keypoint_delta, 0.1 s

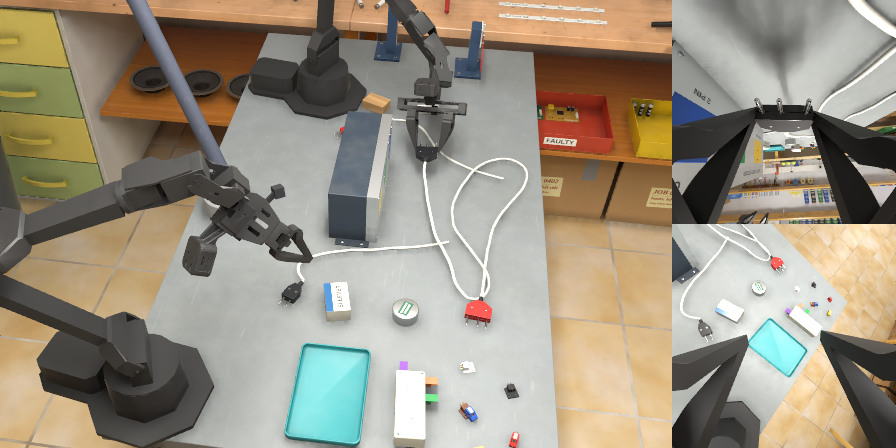R -68 805 778, 59 80 7, 52 -32 -79, 66. L 196 1037 1319, -11 76 -64, 95 -11 -29, 48. Camera 1107, 0 69 72, 100 1 0

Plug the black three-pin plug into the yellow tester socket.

R515506516495501504506498513 L491474488519494500528504492
